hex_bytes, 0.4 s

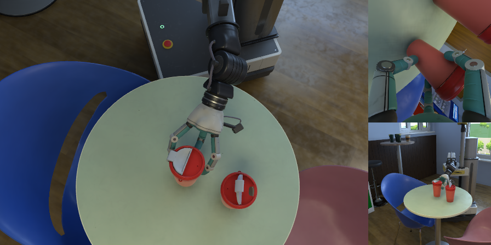R 11 859 206, -35 51 -78, -21 -86 -47, 66, tips 0 -35 145, 40 18 147, -41 19 146. Camera 1636, -1 94 34, 100 1 0

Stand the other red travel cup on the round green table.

81C7B182985A8147E89B88007DF80D83081480D7CF81B80D
